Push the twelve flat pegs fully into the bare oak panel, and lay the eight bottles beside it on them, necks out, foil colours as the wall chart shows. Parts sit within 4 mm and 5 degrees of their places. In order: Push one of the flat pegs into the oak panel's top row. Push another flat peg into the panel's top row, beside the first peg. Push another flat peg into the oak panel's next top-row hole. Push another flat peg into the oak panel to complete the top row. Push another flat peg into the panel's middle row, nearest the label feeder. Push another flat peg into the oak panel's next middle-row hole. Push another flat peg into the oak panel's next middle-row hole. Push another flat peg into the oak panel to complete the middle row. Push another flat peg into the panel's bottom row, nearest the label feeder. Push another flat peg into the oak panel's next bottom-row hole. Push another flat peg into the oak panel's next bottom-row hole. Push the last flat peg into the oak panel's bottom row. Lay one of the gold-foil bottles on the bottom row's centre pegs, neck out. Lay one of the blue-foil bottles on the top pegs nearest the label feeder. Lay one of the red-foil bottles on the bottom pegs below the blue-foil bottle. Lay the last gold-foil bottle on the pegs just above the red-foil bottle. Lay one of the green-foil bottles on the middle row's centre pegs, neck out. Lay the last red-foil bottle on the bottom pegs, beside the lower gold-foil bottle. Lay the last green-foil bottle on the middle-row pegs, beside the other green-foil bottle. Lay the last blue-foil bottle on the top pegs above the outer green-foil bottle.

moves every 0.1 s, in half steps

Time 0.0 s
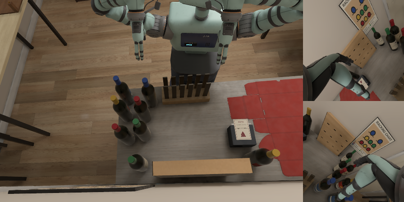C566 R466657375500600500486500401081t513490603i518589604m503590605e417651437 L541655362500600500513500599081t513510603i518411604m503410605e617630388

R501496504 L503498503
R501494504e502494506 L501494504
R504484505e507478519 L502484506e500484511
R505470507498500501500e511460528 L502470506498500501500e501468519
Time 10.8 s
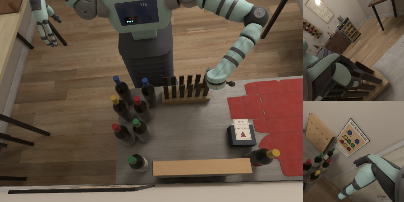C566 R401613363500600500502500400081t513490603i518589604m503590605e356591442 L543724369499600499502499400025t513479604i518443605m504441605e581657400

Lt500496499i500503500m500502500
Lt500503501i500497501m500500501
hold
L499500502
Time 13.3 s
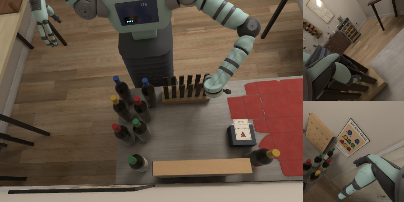C566 R401613363500600500502500400081t513490603i518589604m503590605e356591442 L543742369500600500502500400006t513472605i518454606m503454605e578668399

L500452502t500494499i500503499m500503500
L499436496496500501500m500503499
L503430487490500500500
L506444480481500498500
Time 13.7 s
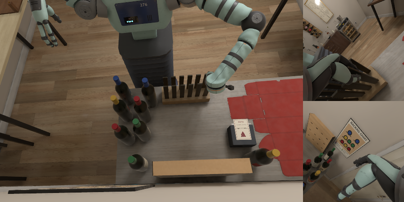C566 R401613363500600500502500400081t513490603i518589604m503590605e356591442 L543730367500600496502496400005t513472605i518454606m503455606e581660400

L509462475471498499500
L508472473467498499500
L507478476465500500500e515498527
L505482476465500500500
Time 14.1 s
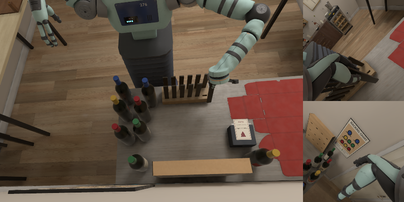C566 R401613363500600500502500400081t513490603i518589604m503590605e356591442 L545723361501596472502472404005t513472605i518454606m503455606e584657405

L505480476465500500500
L505480478465500500500
L505482476465500500500
L502482475465500500500
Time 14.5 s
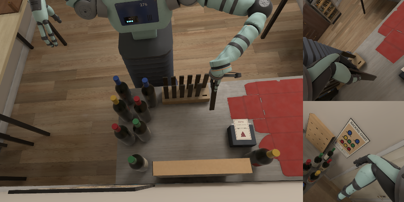C566 R401613363500600500502500400081t513490603i518589604m503590605e356590442 L547720354501585448502448415005t513472605i518454606m503455606e587656412

L503482477465500498500
L501484477465500498500
L500486475465500500500
L500486473463500500500
